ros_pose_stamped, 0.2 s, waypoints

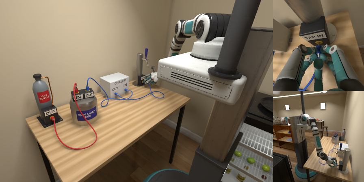R 663 -339 47, 69 26 -67, -57 -37 -73, 19, tips 0 -20 147, 20 -5 147, 7 8 144, 13 -17 93, -9 -3 144. Base. Camera -162 668 606, 61 -65 -45, -71 -70 5
pose: {position: {x: 0.6628, y: -0.3389, z: 0.0468}, orientation: {x: -0.788, y: 0.463, z: -0.256, w: 0.315}}
gripper: {position: 0.0187}
thumb: {thumb_x: 0.0000, thumb_y: -0.0199, thumb_z: 0.1467}
index: {index_x: 0.0202, index_y: -0.0055, index_z: 0.1471}
middle: {middle_x: 0.0070, middle_y: 0.0082, middle_z: 0.1445}
ring: {ring_x: 0.0125, ring_y: -0.0173, ring_z: 0.0931}
little: {little_x: -0.0092, little_y: -0.0034, little_z: 0.1438}
base: {forward: 0.0000, left: 0.0000, turn_left: 0.000}

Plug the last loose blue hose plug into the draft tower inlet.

pose: {position: {x: 0.6633, y: -0.3387, z: 0.0466}, orientation: {x: -0.788, y: 0.463, z: -0.256, w: 0.315}}
gripper: {position: 0.0036}
thumb: {thumb_x: 0.0000, thumb_y: -0.0198, thumb_z: 0.1467}
index: {index_x: 0.0196, index_y: -0.0060, index_z: 0.1471}
middle: {middle_x: -0.0021, middle_y: -0.0006, middle_z: 0.1374}
ring: {ring_x: 0.0123, ring_y: -0.0171, ring_z: 0.0941}
little: {little_x: 0.0021, little_y: 0.0029, little_z: 0.1358}
base: {forward: -0.0001, left: 0.0000, turn_left: 0.000}
